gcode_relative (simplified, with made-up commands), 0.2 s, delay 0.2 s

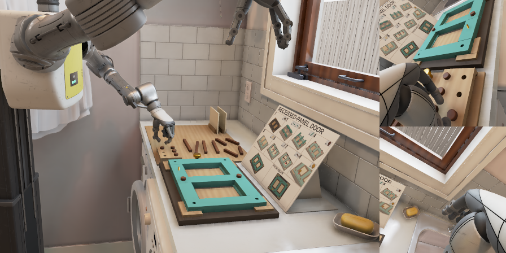R 626 -315 528, 0 0 -100, 99 -11 0, 104, tips 9 -10 133, 25 112 135, 7 113 135, -11 113 131. L 409 296 59, 0 0 -100, -80 61 0, 13, tips 16 -31 122, 18 -71 123, 7 -47 80, -11 -44 71. Base. Camera 423 -1147 560, 7 96 -28, 100 -6 5

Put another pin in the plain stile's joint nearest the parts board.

T2 G91 G1 X-0.6 Y-0.7 Z-7.7 A0.0 B0.0 C0.0 S12.3
